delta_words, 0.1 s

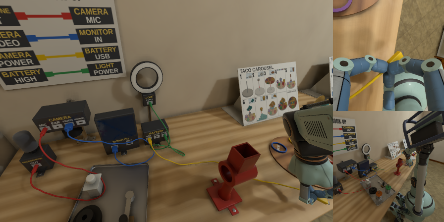R 431 433 197, 40 89 -23, -3 -23 -97, 1, tips 0 -9 132, 5 3 130, -9 6 132. Base. Camera 487, 0 56 83, 100 0 0

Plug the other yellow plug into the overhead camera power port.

R left 6 up 7 away 32 ccw 5 tipleft 1 close 1t500505497i496498498m506496495 B500500500
